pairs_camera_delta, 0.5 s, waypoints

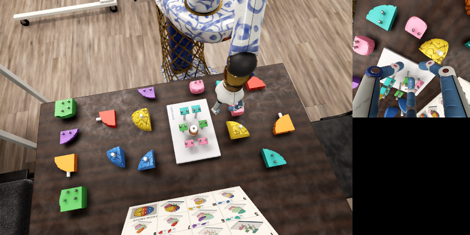R 176 -43 750, 3 39 92, 17 91 -39, 38, tips 0 -27 146, 24 13 146, -23 13 147. Base. Camera 1566, -3 -38 -92

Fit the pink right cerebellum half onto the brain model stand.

position x=+85 y=-39 z=+36 rotation rx=+0.3 ry=+0.1 rz=-0.1 grip=+1 index index_x=+0 index_y=+0 index_z=+0 middle middle_x=+0 middle_y=+0 middle_z=+0 | base forward=+0 left=+0 turn_left=+0.0
